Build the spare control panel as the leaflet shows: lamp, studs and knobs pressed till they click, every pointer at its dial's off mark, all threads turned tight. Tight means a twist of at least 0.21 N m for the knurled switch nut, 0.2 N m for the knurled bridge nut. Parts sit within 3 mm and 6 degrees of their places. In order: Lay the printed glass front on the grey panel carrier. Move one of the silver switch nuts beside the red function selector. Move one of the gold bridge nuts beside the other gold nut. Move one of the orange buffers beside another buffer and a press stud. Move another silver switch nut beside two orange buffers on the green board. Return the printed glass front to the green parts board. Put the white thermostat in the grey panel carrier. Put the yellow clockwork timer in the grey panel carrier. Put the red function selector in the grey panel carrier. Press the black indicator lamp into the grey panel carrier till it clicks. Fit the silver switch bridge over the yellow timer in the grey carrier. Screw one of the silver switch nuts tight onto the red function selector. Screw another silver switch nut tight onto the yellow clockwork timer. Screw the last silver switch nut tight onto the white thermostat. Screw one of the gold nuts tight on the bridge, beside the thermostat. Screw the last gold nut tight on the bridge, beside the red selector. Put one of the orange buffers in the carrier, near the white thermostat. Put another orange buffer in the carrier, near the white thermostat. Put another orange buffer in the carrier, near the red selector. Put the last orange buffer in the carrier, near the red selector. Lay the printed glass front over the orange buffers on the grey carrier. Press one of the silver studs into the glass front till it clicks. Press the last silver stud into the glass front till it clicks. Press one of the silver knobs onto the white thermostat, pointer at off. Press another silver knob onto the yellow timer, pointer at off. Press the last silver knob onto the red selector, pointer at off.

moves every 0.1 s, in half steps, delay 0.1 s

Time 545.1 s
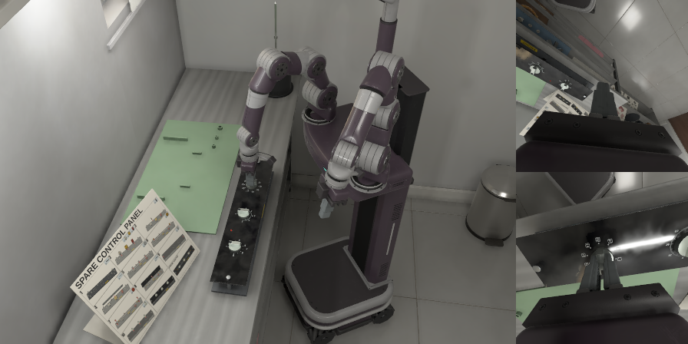C544 R482852600500600500481500402012e506731617 L540794506481598493535500406000e583702561

L502498501500500500540
L499498502500500500540
L500500503500500500521
R502498501 L502500501
hold
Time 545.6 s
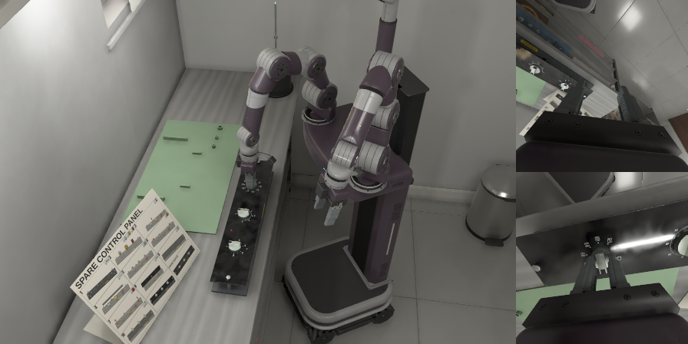C544 R482851600499600500481500402025e506731617 L540795506481598493535500406060e583702561

L502498501
R502484501
R502466501
R502456501
R500452500500498500535
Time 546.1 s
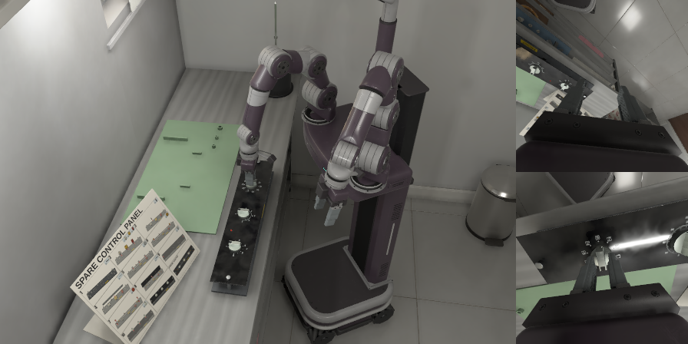C544 R482847600499600500481500402025e509727619 L540795506481598493535500406060e583702561

R494434495501488498500
R488414490501476498500
R478394482500462500500
R473386476500450500500
R475400477501452498500
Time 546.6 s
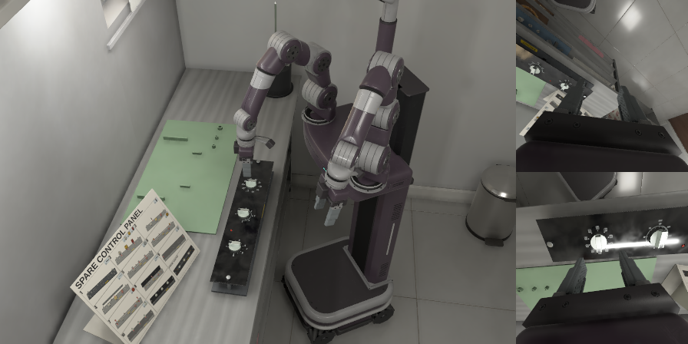C544 R479826597498600500502500400060e518716626 L540794506481598493535500406060e583702561

R478422482501462498500
R486454489501478498500
hold
hold
R500500503
